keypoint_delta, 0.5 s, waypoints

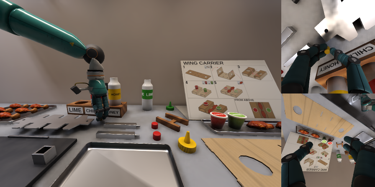R 422 -60 76, -23 89 39, -88 -1 -48, 82, tips 0 -50 145, 12 49 147, -12 49 147. L -167 163 359, 1 100 0, -72 0 69, 7, tips 0 13 145, 12 -10 146, -12 -12 146. Base. Head 37 11. Camera 189, 0 19 98, 100 0 0

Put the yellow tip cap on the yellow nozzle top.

R500500500504500502496500497t500500500i500500500m500500500 L564462476503499499494499502t500499500i500502499m500502500 B500500500
